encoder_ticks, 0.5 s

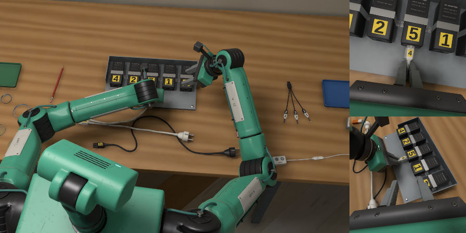R joints 50 27 -29 83 -103 91 131, 693 -158 157, 10 65 -76, 99 -14 1, 42. L joints 59 10 -73 84 -147 89 71, 667 -22 31, 44 5 -90, 8 -100 -2, 8. Torso joints 625. Camera -242 -230 1539, 49 6 -87, 13 -99 1
2613,2352,1716,2989,880,3079,3538,42,2724,2163,1217,3003,378,3057,2852,8,625

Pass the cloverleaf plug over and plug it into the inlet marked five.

2614,2351,1715,2985,880,3079,3535,42,2726,2162,1217,2990,372,3044,2847,0,625
